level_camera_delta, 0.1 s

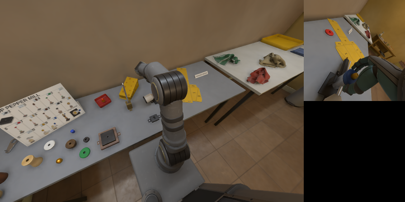R 44 517 517, -1 100 0, 98 1 20, 47, tips 13 10 105, 20 69 105, 5 69 105. Base. Head -26 52. Camera 639, 0 79 62, 100 0 0

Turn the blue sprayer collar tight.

R499500499500428499501t500500500i500500500m500500500 B500500500 E501500
